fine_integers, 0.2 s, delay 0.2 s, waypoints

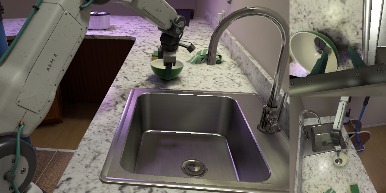R 566 645 225, -2 30 -95, 6 -95 -30, 56. Camera 570 -387 610, -9 89 -44, 99 10 0
56621,64491,22470,-28365,-828,143,5572

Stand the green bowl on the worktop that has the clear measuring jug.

56723,63496,26470,-28362,-833,213,5572
